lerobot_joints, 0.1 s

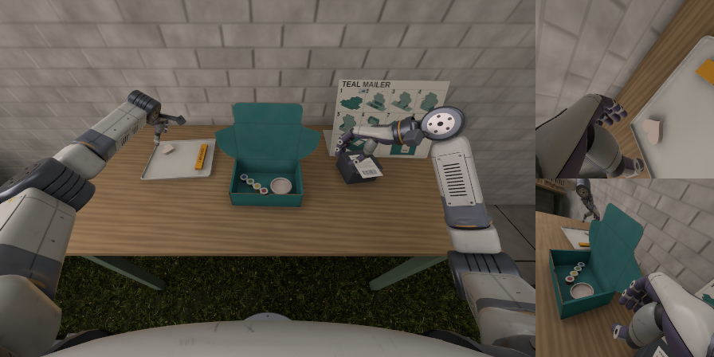R joints 31 39 -6 105 76 -85 -10, 543 -231 971, -1 32 -95, 75 63 21, 31, tips 15 24 124, 21 69 125, 4 70 125, -12 70 122, -27 72 110. L joints 71 36 -65 50 39 -59 15, 762 437 879, -2 39 -92, -100 -5 0, 71, tips 15 -4 124, 21 -90 125, 4 -90 125, -12 -91 122, -27 -92 108. Torso joints 658. Base. Head 0 50. Camera 127 0 1365, 64 0 -77, 0 -100 0
{"right_j1.pos": 31.4, "right_j2.pos": 38.6, "right_j3.pos": -5.7, "right_j4.pos": 105.3, "right_j5.pos": 76.4, "right_j6.pos": -84.9, "right_j7.pos": -9.8, "right_grip.pos": 32, "right_thumb_x.pos": 15.1, "right_thumb_y.pos": 24.2, "right_thumb_z.pos": 124.3, "right_index_x.pos": 21.2, "right_index_y.pos": 69.5, "right_index_z.pos": 125.2, "right_middle_x.pos": 4.0, "right_middle_y.pos": 69.9, "right_middle_z.pos": 125.3, "right_ring_x.pos": -12.2, "right_ring_y.pos": 69.7, "right_ring_z.pos": 121.8, "right_little_x.pos": -27.1, "right_little_y.pos": 71.7, "right_little_z.pos": 109.5, "left_j1.pos": 71.1, "left_j2.pos": 35.9, "left_j3.pos": -65.5, "left_j4.pos": 49.6, "left_j5.pos": 39.1, "left_j6.pos": -59.1, "left_j7.pos": 14.6, "left_grip.pos": 74, "left_thumb_x.pos": 15.2, "left_thumb_y.pos": -3.9, "left_thumb_z.pos": 124.4, "left_index_x.pos": 21.0, "left_index_y.pos": -90.0, "left_index_z.pos": 125.4, "left_middle_x.pos": 3.9, "left_middle_y.pos": -90.2, "left_middle_z.pos": 125.2, "left_ring_x.pos": -12.4, "left_ring_y.pos": -90.7, "left_ring_z.pos": 121.5, "left_little_x.pos": -27.4, "left_little_y.pos": -92.3, "left_little_z.pos": 108.1, "t1.pos": 658.0, "forward.pos": 0.0, "left.pos": 0.0, "turn_left.pos": 0.0, "pan.pos": 0.0, "tilt.pos": 49.9}

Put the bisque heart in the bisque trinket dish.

{"right_j1.pos": 31.3, "right_j2.pos": 38.6, "right_j3.pos": -5.6, "right_j4.pos": 105.4, "right_j5.pos": 76.5, "right_j6.pos": -84.9, "right_j7.pos": -9.8, "right_grip.pos": 32, "right_thumb_x.pos": 15.1, "right_thumb_y.pos": 23.7, "right_thumb_z.pos": 124.3, "right_index_x.pos": 21.3, "right_index_y.pos": 68.9, "right_index_z.pos": 125.2, "right_middle_x.pos": 4.0, "right_middle_y.pos": 70.2, "right_middle_z.pos": 125.3, "right_ring_x.pos": -12.2, "right_ring_y.pos": 69.6, "right_ring_z.pos": 121.8, "right_little_x.pos": -27.1, "right_little_y.pos": 71.8, "right_little_z.pos": 109.5, "left_j1.pos": 70.6, "left_j2.pos": 32.1, "left_j3.pos": -65.4, "left_j4.pos": 39.7, "left_j5.pos": 38.8, "left_j6.pos": -52.7, "left_j7.pos": 11.2, "left_grip.pos": 75, "left_thumb_x.pos": 15.4, "left_thumb_y.pos": -3.6, "left_thumb_z.pos": 124.4, "left_index_x.pos": 21.0, "left_index_y.pos": -89.9, "left_index_z.pos": 125.4, "left_middle_x.pos": 3.9, "left_middle_y.pos": -90.3, "left_middle_z.pos": 125.2, "left_ring_x.pos": -12.5, "left_ring_y.pos": -91.3, "left_ring_z.pos": 121.6, "left_little_x.pos": -27.4, "left_little_y.pos": -92.5, "left_little_z.pos": 108.4, "t1.pos": 658.0, "forward.pos": 0.1, "left.pos": 0.0, "turn_left.pos": 0.0, "pan.pos": 0.1, "tilt.pos": 49.9}
